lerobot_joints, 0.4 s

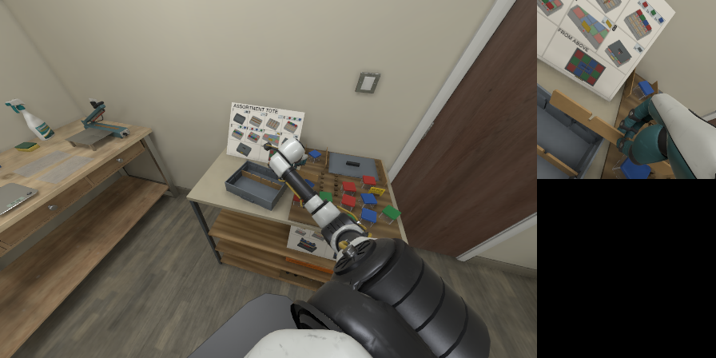R joints 18 37 91 1 -86 58, 475 -548 116, 4 -6 -100, 46 -88 7, 0, tips 15 40 124, 23 53 125, 6 53 125, -10 41 57, -22 41 52. Torso joints 395. Base. Head -40 43. Camera 61 -58 661, 55 -46 -69, -64 -77 1
{"j1.pos": 17.7, "j2.pos": 37.1, "j3.pos": 90.6, "j4.pos": 1.3, "j5.pos": -86.3, "j6.pos": 58.4, "grip.pos": 0, "thumb_x.pos": 15.0, "thumb_y.pos": 39.6, "thumb_z.pos": 123.8, "index_x.pos": 23.2, "index_y.pos": 53.0, "index_z.pos": 125.3, "middle_x.pos": 6.3, "middle_y.pos": 53.0, "middle_z.pos": 125.4, "ring_x.pos": -10.3, "ring_y.pos": 41.4, "ring_z.pos": 56.8, "little_x.pos": -21.7, "little_y.pos": 41.3, "little_z.pos": 51.7, "t1.pos": 394.5, "forward.pos": 0.0, "left.pos": 0.0, "turn_left.pos": 0.0, "pan.pos": -39.5, "tilt.pos": 43.2}

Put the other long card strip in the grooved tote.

{"j1.pos": 28.4, "j2.pos": 18.0, "j3.pos": 84.7, "j4.pos": -19.0, "j5.pos": -91.3, "j6.pos": 56.6, "grip.pos": 0, "thumb_x.pos": 16.0, "thumb_y.pos": 49.4, "thumb_z.pos": 120.9, "index_x.pos": 22.0, "index_y.pos": 47.3, "index_z.pos": 123.2, "middle_x.pos": 5.4, "middle_y.pos": 47.6, "middle_z.pos": 122.8, "ring_x.pos": -10.6, "ring_y.pos": 41.7, "ring_z.pos": 56.5, "little_x.pos": -21.7, "little_y.pos": 42.3, "little_z.pos": 50.7, "t1.pos": 394.6, "forward.pos": -0.1, "left.pos": 0.0, "turn_left.pos": 0.0, "pan.pos": -39.5, "tilt.pos": 43.2}
